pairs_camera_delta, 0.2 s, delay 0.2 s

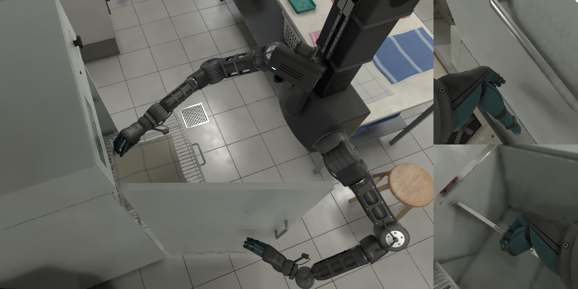R -390 35 1328, -56 78 27, -37 5 -93, 0, tips 14 41 123, 22 51 126, 4 49 125, -12 49 120. L 165 434 1355, -62 2 78, 59 67 46, 96, tips 15 12 123, 21 -106 124, 4 -106 125, -13 -107 122. Camera 2356, 3 -43 -90

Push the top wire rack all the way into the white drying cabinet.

R: position x=-17 y=+5 z=-3 rotation rx=+0.0 ry=+0.5 rz=+1.0 thumb thumb_x=+1 thumb_y=+2 thumb_z=-1 index index_x=+0 index_y=-2 index_z=-1 middle middle_x=+0 middle_y=-1 middle_z=-1 ring ring_x=-1 ring_y=+2 ring_z=+2 | L: position x=+0 y=+0 z=+0 rotation rx=+0.0 ry=-0.1 rz=+0.0
